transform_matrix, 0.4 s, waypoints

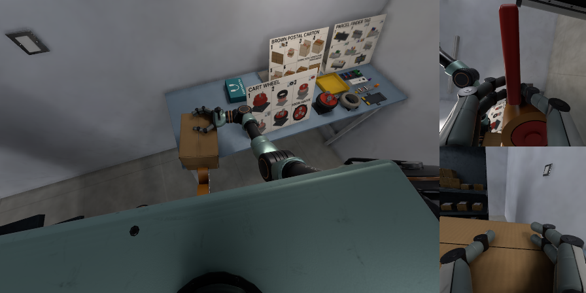R 557 19 202, 14 98 -12, 98 -12 15, 59, tips 0 -39 145, 12 38 147, -12 38 147. L 148 56 130, -14 -99 -3, -12 5 -99, 16, tips 0 18 145, 12 -16 146, -12 -14 145. Base. Camera 110 -12 814, 43 -8 -90, -19 -98 0
right matrix: -0.130 0.982 0.138 0.557 0.135 -0.120 0.983 0.019 0.982 0.146 -0.117 0.202; gripper: 0.059; thumb: 0.000 -0.039 0.145; index: 0.012 0.038 0.147; middle: -0.012 0.038 0.147
left matrix: -0.983 -0.115 -0.142 0.148 0.138 0.046 -0.989 0.056 0.120 -0.992 -0.029 0.130; gripper: 0.016; thumb: 0.000 0.018 0.145; index: 0.012 -0.016 0.146; middle: -0.012 -0.014 0.145
base: 0.000 0.000 0.000

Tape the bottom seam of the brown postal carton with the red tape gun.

right matrix: -0.137 0.981 0.140 0.556 0.143 -0.120 0.982 0.019 0.980 0.154 -0.124 0.197; gripper: 0.062; thumb: 0.000 -0.041 0.146
left matrix: -0.984 -0.108 -0.142 0.149 0.138 0.044 -0.989 0.057 0.113 -0.993 -0.028 0.130; gripper: 0.001; thumb: 0.000 -0.003 0.136; index: 0.012 -0.002 0.140; middle: -0.012 -0.003 0.140
